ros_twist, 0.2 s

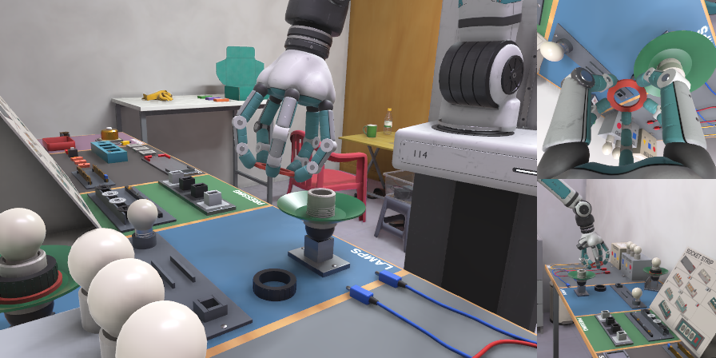R 506 -108 149, 28 -7 -96, 32 95 3, 56, tips 0 -36 146, 35 -11 146, 21 30 146, -21 29 146, -34 -11 146. Camera 928 259 289, -71 -64 -28, -67 74 2

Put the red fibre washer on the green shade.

twist: {linear: {x: -0.145, y: 0.119, z: -0.039}, angular: {x: 0.09, y: 0.76, z: 0.59}}
gripper: {position: 0.041}
thumb: {thumb_x: 0.000, thumb_y: 0.000, thumb_z: 0.000}
index: {index_x: 0.000, index_y: 0.000, index_z: 0.000}
middle: {middle_x: 0.000, middle_y: 0.000, middle_z: 0.000}
ring: {ring_x: 0.000, ring_y: 0.000, ring_z: 0.000}
little: {little_x: 0.000, little_y: 0.000, little_z: 0.000}
